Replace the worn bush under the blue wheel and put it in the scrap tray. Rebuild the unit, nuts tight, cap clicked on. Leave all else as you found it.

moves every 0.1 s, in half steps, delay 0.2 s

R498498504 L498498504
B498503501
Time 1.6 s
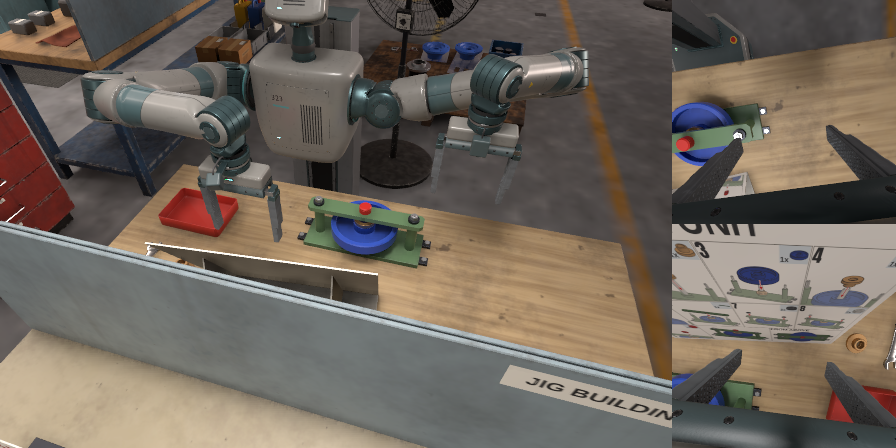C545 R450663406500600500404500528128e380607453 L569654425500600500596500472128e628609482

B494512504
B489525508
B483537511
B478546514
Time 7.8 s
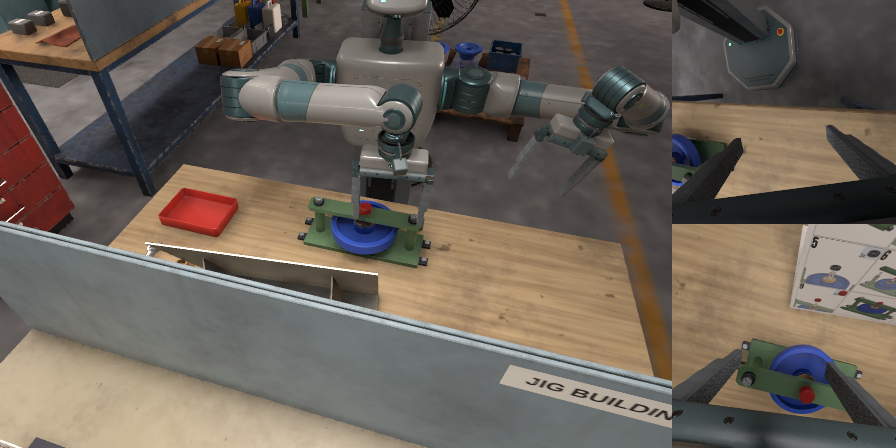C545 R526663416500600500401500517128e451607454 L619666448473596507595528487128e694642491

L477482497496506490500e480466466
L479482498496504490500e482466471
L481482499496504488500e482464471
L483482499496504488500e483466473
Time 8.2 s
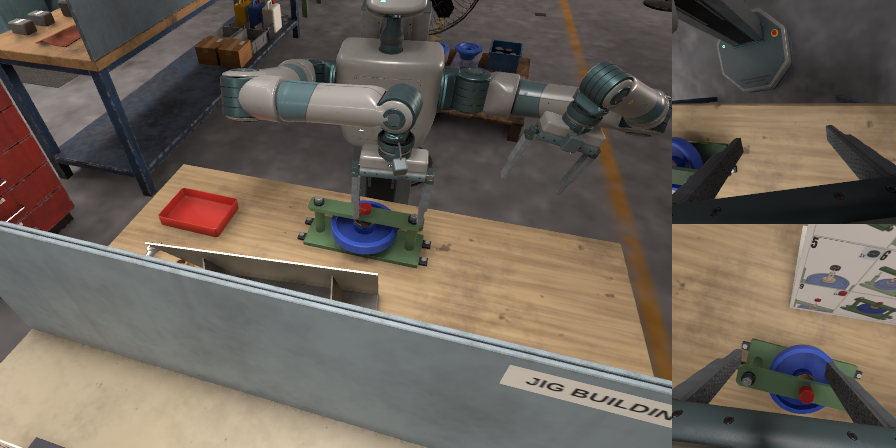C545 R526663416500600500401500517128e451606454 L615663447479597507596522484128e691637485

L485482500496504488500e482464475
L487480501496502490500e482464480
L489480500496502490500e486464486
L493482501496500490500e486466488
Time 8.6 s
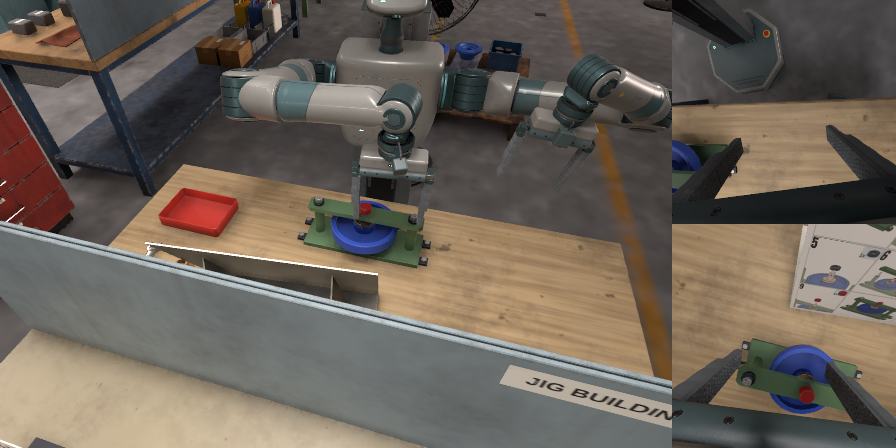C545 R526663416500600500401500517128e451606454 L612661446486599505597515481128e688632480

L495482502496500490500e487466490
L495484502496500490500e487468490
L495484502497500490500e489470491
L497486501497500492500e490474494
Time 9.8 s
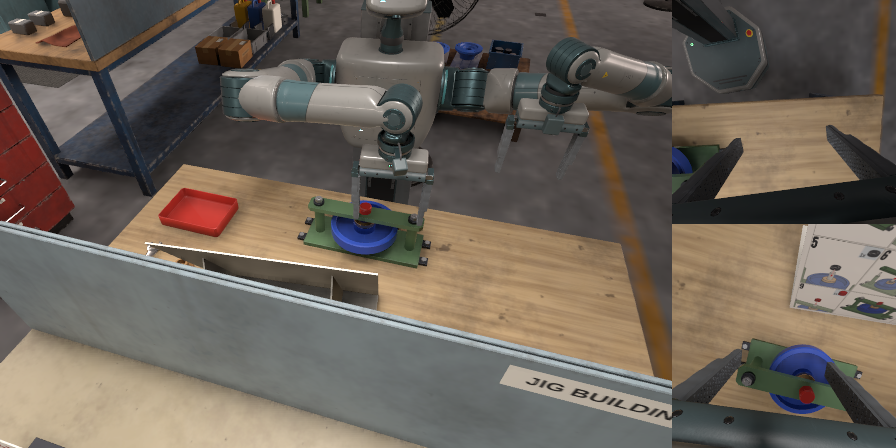C545 R526663416500600500401500517128e451607454 L611655446500600500598500481128e683618477

hold
hold
L496496505
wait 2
L498496504
hold
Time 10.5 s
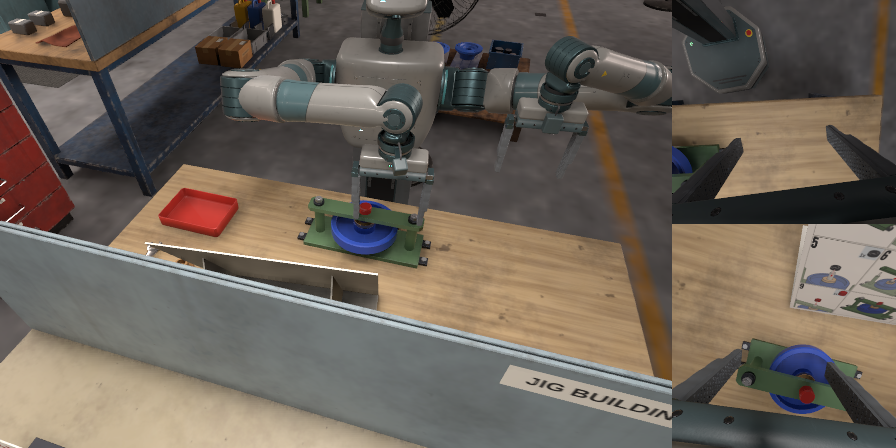C545 R526663416500600500401500517128e451606454 L611654446500600500598500481128e683618477

hold
R482498512500510500493
R461498525500526500478 L495498502
R431496543498550499500 L476496501
R407496559498572499486 L449494498500502500500
R395494567500588500500 L413490497
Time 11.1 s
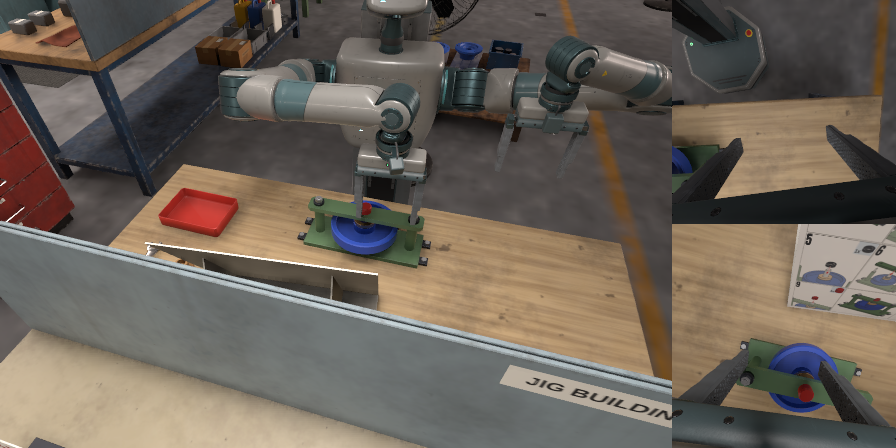C545 R523663418500600500403500524106e445606456 L611654446500600500598500481128e683618476

R394496569501598498488e398476560 L381488494500504500500e422444427
R400496565503602499500e406472565 L364486494
R403496562503604499488 L356486493500504500500
R408496560503604499500 L354486492
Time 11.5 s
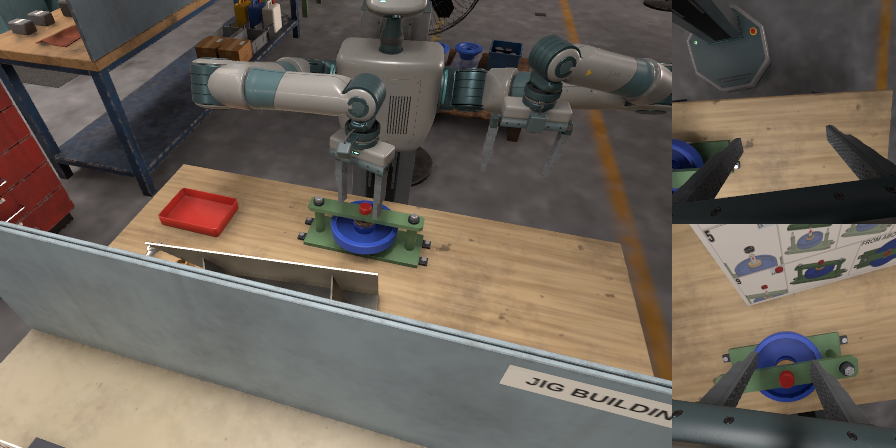C545 R509662427500600499421501562080e432603462 L599653445500600500598500480128e676613469

R409496558502602501489 L354486492499504502500
R411496559502602501500e425480573 L354486492499504502500
R412496557500602500488e428480576 L353486494499506502500
R411496559500604500500e430482581 L353486494
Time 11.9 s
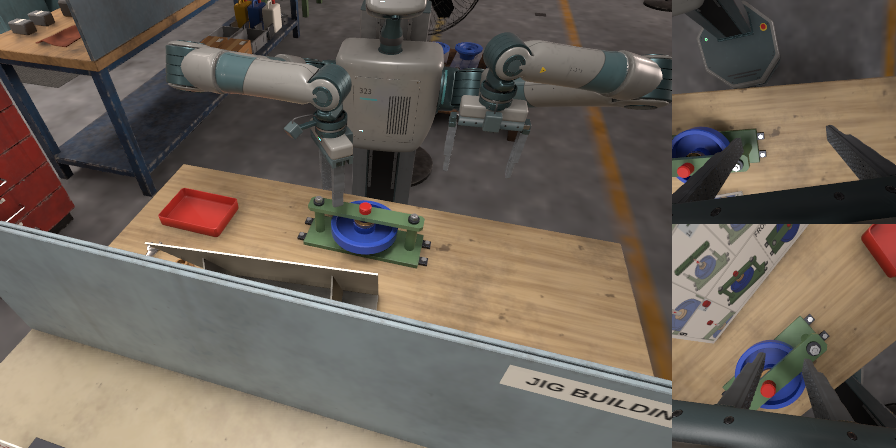C545 R494662436500600500469500595057e417599474 L576651443501600501598499478128e657602455

R411496559500604500495e431488584 L354486492499504502500
R408496560500604500500e431494588 L354488492499504502500
R406496561502602501500e432498591 L354490492497504501500
R402496566502600501500e432506597 L356496493497504501500
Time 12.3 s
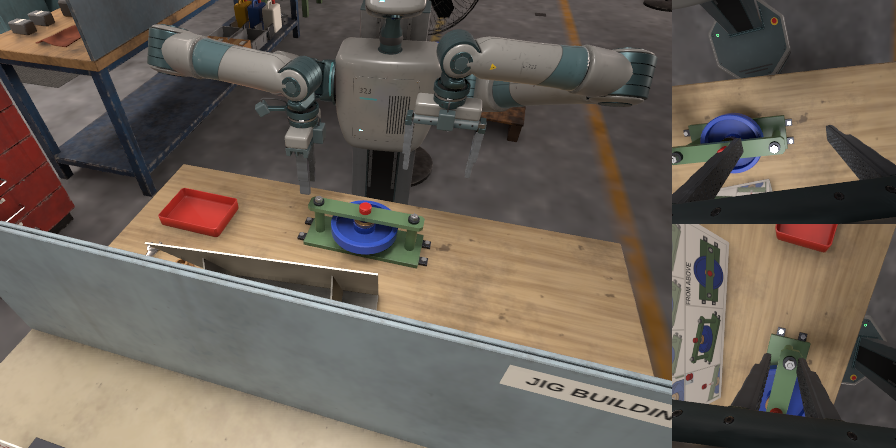C545 R479662445500600499526501596040e405596487 L552649442501600501597500476128e636595445

R402496566502598501500e432510602 L360504492499504502500
R408496561500584500500 L381520494499504502500
R420496553500568500500 L407536494
R442496541502546501500 L445542497
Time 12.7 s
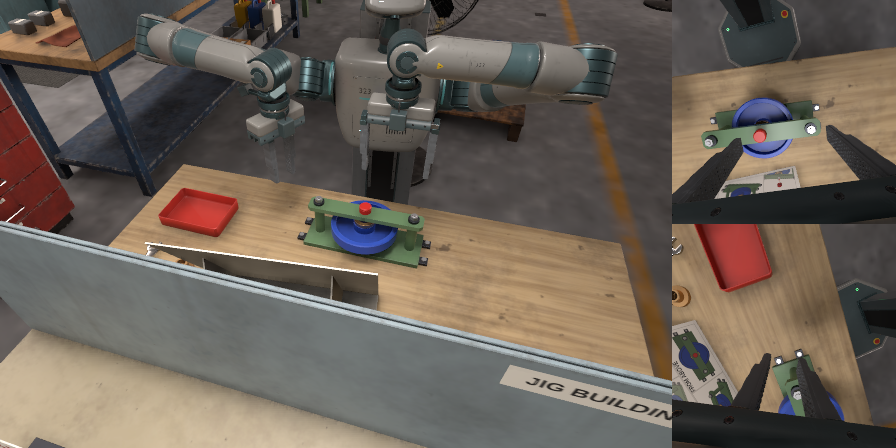C545 R461661456500600500579500562040e390597508 L526649439501600500596499473128e607591439

R463496528502530501500 L475538498
R483496515501516503500 L494522500
hold
R498498504
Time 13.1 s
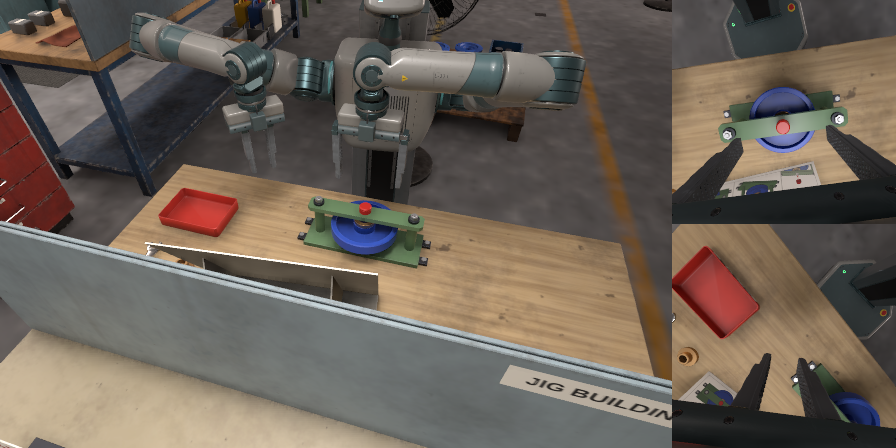C545 R451661462501600500592499540040e385599515 L516654439501600500596499472128e601593437

hold
hold
hold
hold
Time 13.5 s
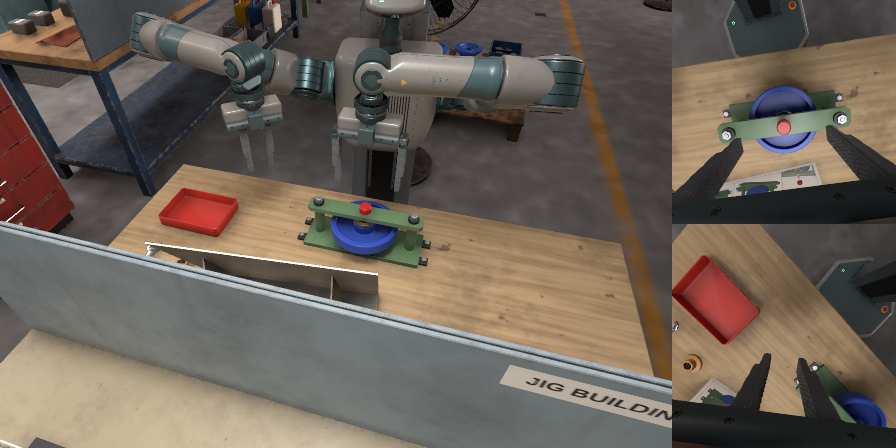C545 R450661463500600500593500537040e385600517 L516656439500600500596500472128e601594437

hold
R505496504 L506500500
L508500501
hold
hold
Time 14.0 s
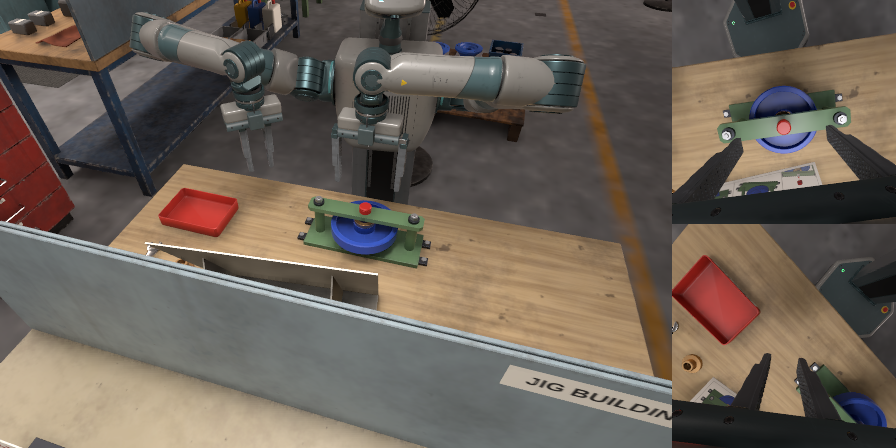C545 R450661463500600500593500537040e385599517 L516656438500600500596500472128e601594437

hold
L502502501500500500462
L498520499e497506497
L497542497500500500460
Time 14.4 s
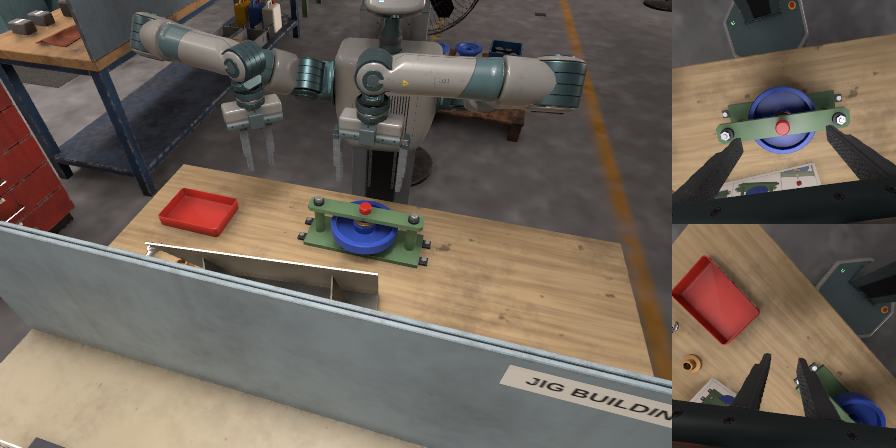C545 R450661463500600500593500537040e385599517 L517656438500600500596500472125e601594437

L497568497500500500466
L496582498
L500580500
L499566502
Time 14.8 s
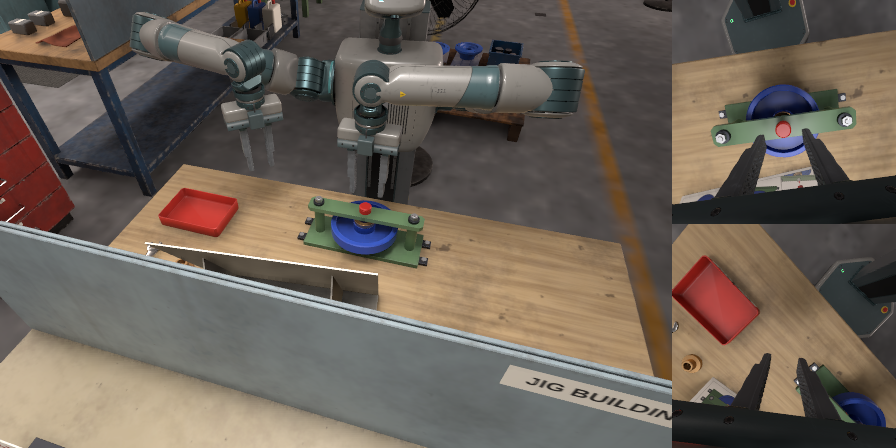C545 R450661463500600500593500537040e385599517 L516663438500600500596500472056e601596436

L501550503
L503536503
L504522502
hold
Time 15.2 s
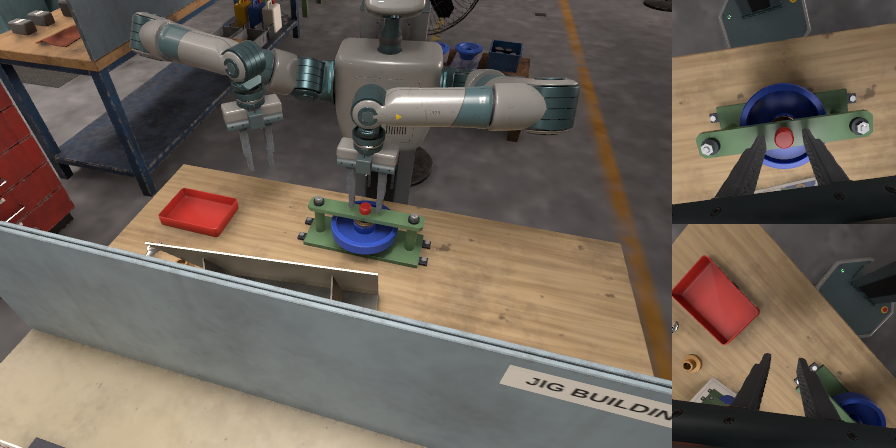C545 R450661463500600500593500537040e385599517 L515675438500600500596500472056e600603432

hold
hold
L501498503499500502460
L501498503499500502460
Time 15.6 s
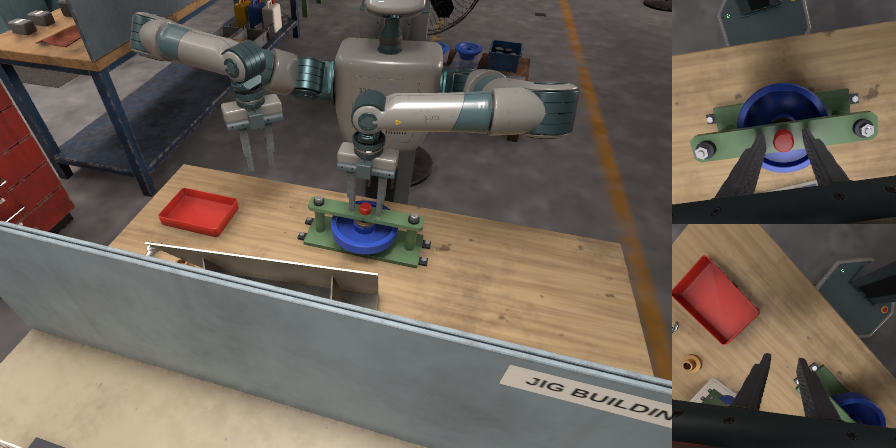C545 R450661463500600500593500537040e385599517 L516677438500600500596500472056e600604432

L501498503500500500460
L502498501500500500490
R504498502 L502498501500500500490
L502498501500500500490
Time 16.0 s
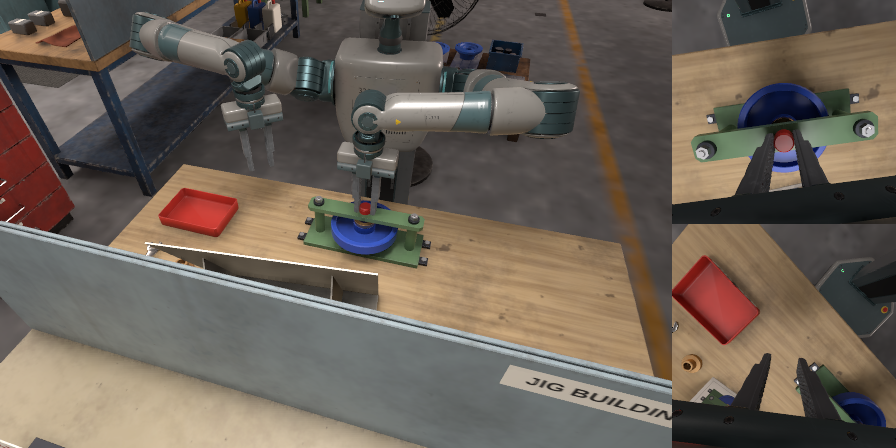C545 R450661463500600500593500537040e385599517 L515677438500600500596500472029e600604432

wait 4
L502478501
L503456499
L509422489500504500500
L518408473499510502500e518462518
L536420444499516502500
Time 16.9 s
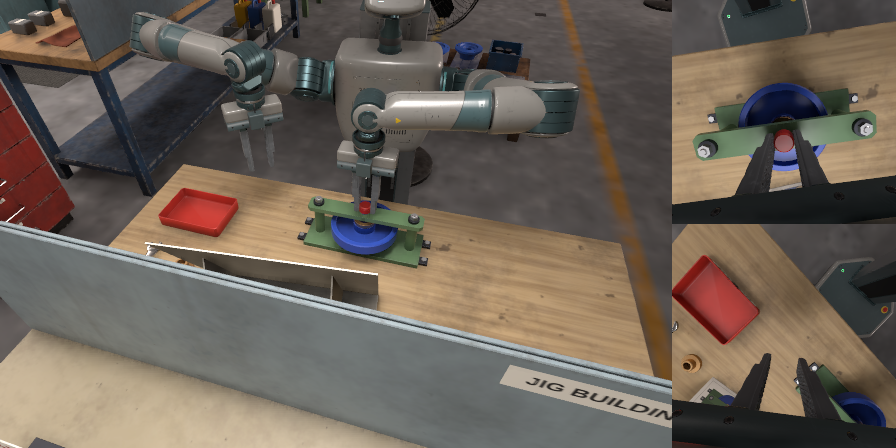C545 R450661463500600500593500537040e385599516 L515674438500600500596500472029e600603432

L550444415500522500500
L563478394500526500500
L565506384498530499500
L563536388498530499500
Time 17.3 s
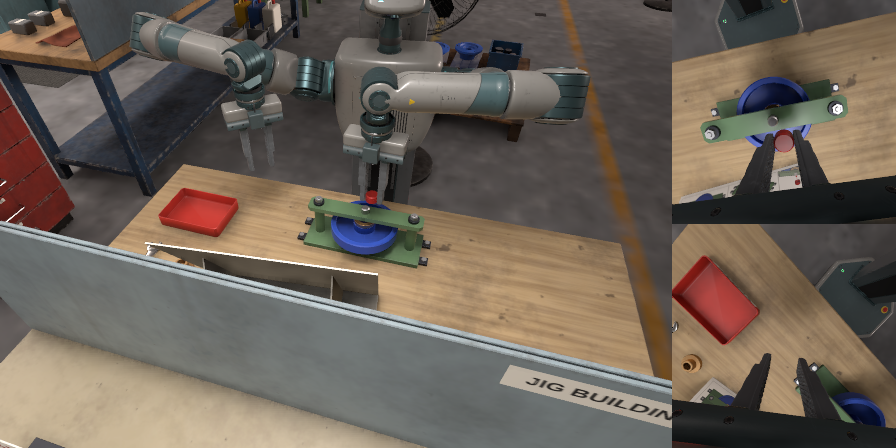C545 R450661463500600500593500537040e385599516 L520662430499600500594501465029e605599435

L559560399498532499500
L548588420498532499500e527564481
L535610441498534499500
L521626465498532499500
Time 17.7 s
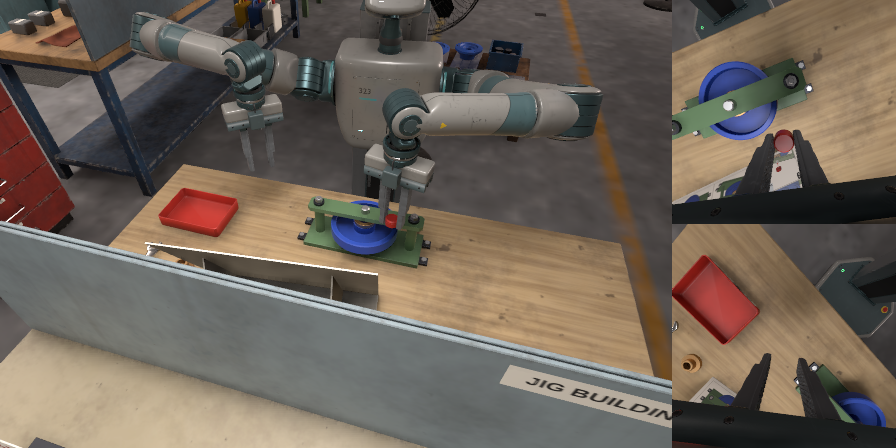C545 R450661463500600500593500537040e385599516 L530665412499600501586501450029e612607432

L511630483498530499500
L506620496497524501500
L504604502497520501500
L503582503499514502500e499544491
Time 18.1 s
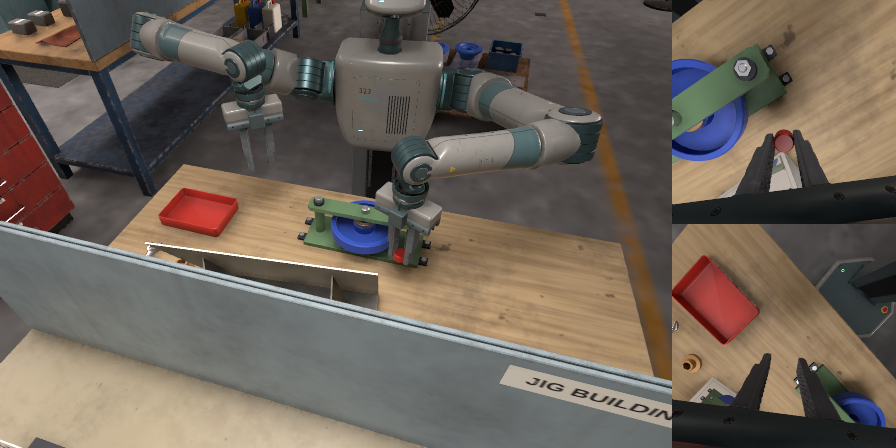C545 R450661463500600500593500537040e385599517 L534684404500600501576500435029e615619429

L501562503e496530494
L501544503500504500500e495522496
L501530503
L502518501
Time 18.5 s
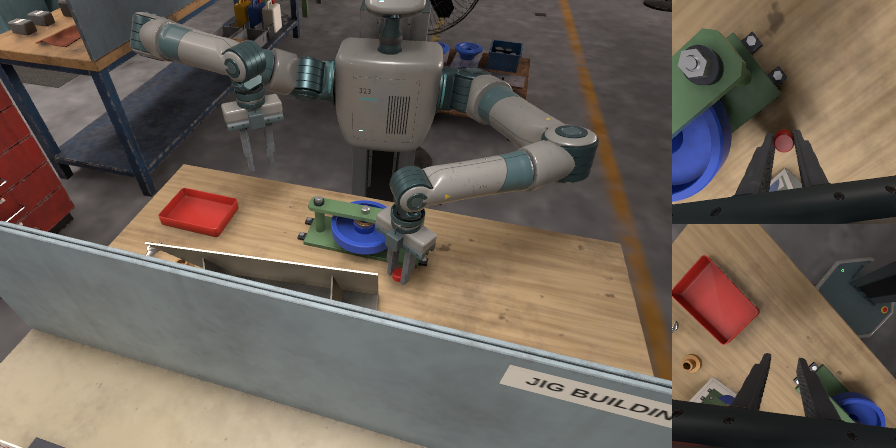C545 R450661463500600500593500537040e385599517 L534700404500600500569500428029e616627427

hold
hold
hold
L501498503
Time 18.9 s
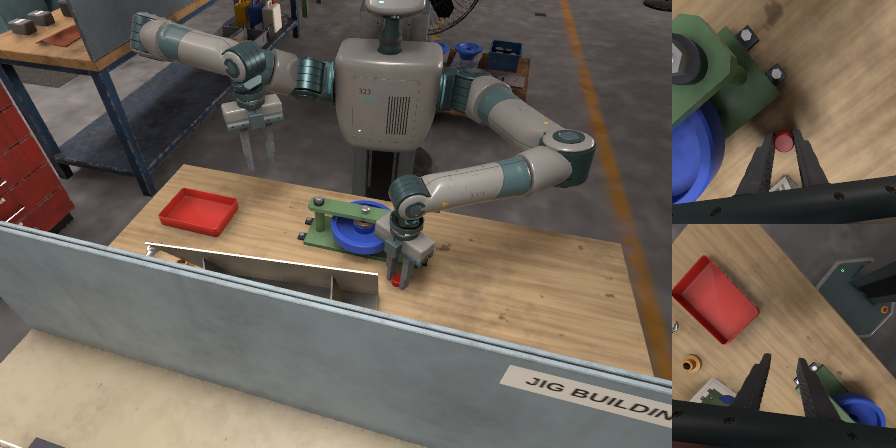C545 R450661463500600500593500537040e385600517 L534704404500600500569500427029e616629427

hold
hold
hold
hold
L499498502
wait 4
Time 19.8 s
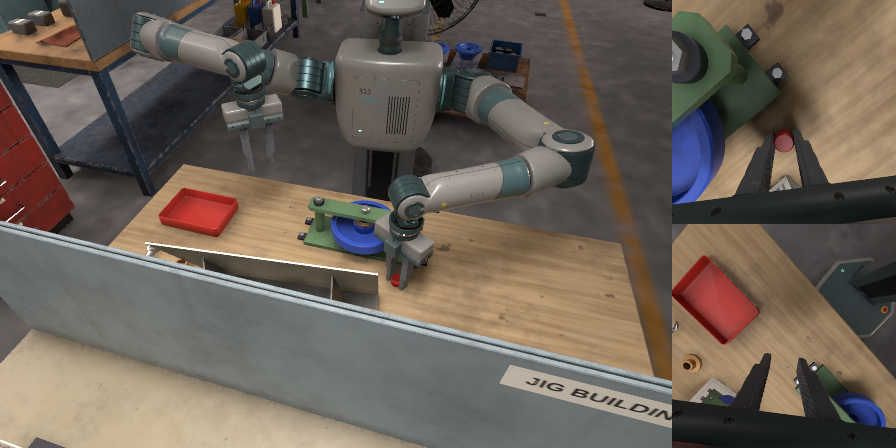C545 R450661463500600500593500537040e385600517 L534704404500600500569500427029e616630427

L504498502500500500527
hold
hold
L501498503
R512496496500510500500 L501488503
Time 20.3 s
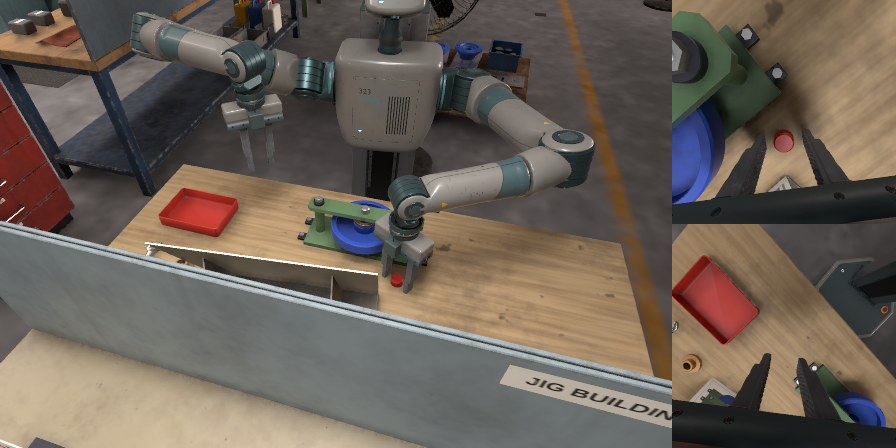C545 R450661463500600500593500537040e385600517 L534704404500600500569500427056e616630427

R531494489500526500500 L501470503
R552490478500552500500e538456460 L502444501499512502500
R573486470500578500500e555440449 L502418501500536500497
R581486466500596500500e567430448 L504402502500562500500
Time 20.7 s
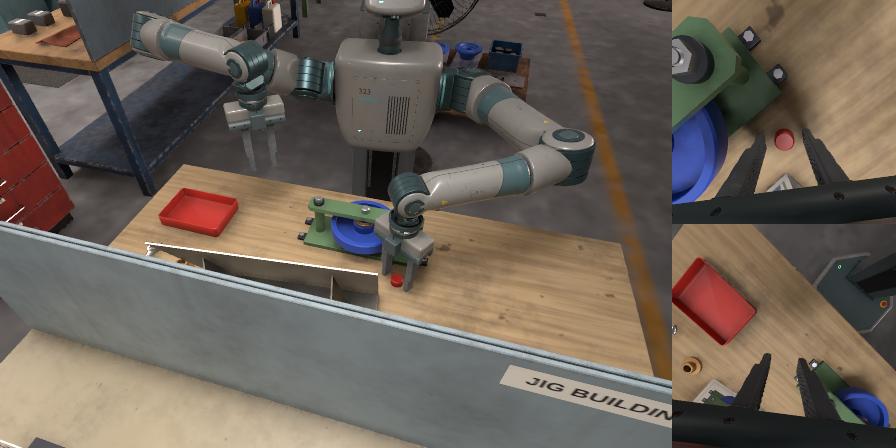C545 R453661462500600500596500529040e386598515 L534702404500600500569500427056e616629427

R584486465498606499500e573430450 L503398503500584500500
R578488467498608499500e573434454 L503402503500598500496
R576490467498610499500e576436458 L502408505500604500500
R578492467498610499500e581438460 L502414505500606500497
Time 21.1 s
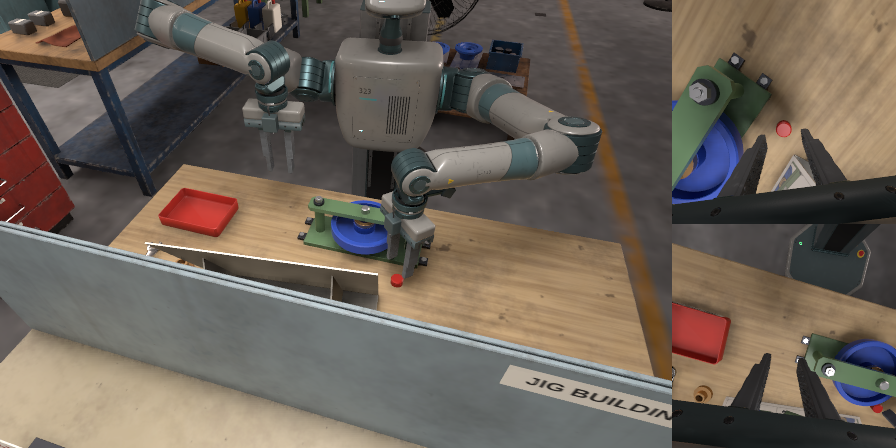C545 R465659456500600500597500477040e396588508 L534687404500600500540500408049e616622428

R579498465500610500500e586440460 L504418510500608500500
R578510467500606500500e588446459 L507424516500608500500
R573526470500600500500e585456457 L511426522498608499500
R557536476498582499500e569470464 L514432529498606499496
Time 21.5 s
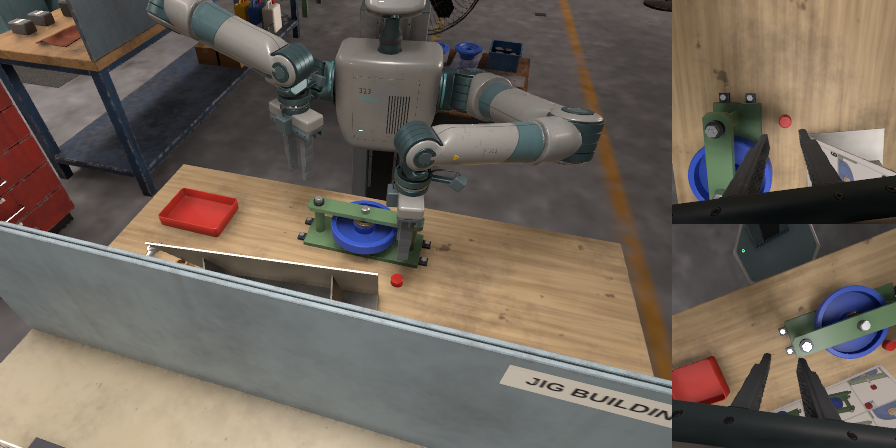C545 R478658450500600500566500425040e409577501 L534673405500600500481500402046e615617429

R536538487498556499500 L516438539498606499500e511472511
R517528496498532499500 L520448551500606500500e522466515
R504516500 L524460564500608500500e531476515
L529474572500608500500e532492511
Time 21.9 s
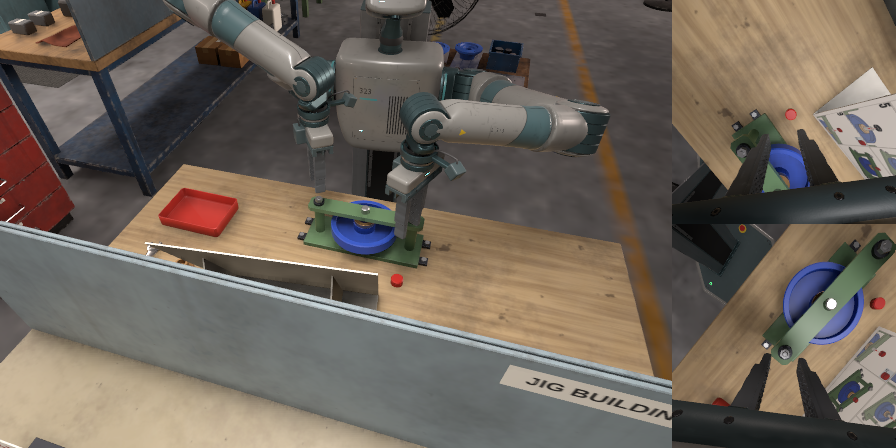C545 R487664446500600500526500403040e422570495 L537661410500600499423499436042e617612432

L533488578500608500500e540490514
L533506578501602498497e538494513
R501498503 L530526573501594498500e536510506
L523538559503576499500e529528499
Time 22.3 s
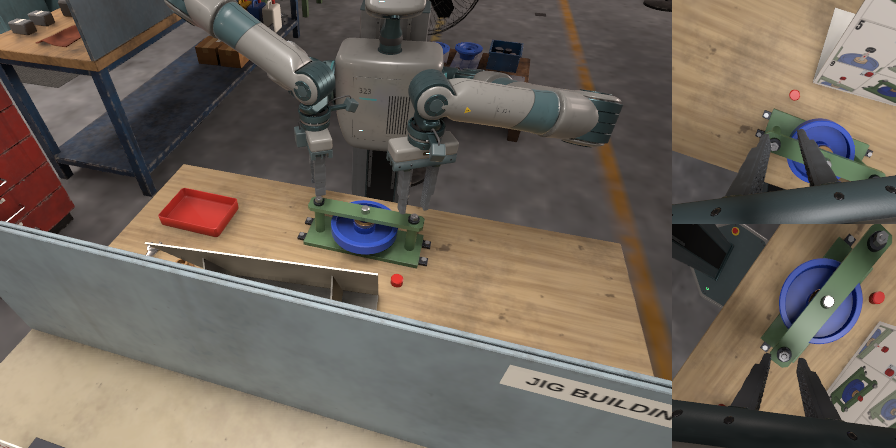C545 R487665446500600500524500403040e422571495 L541658421500600499401499484042e622610433

L515538537503552499500
L506528518502530501500
L501516507
hold
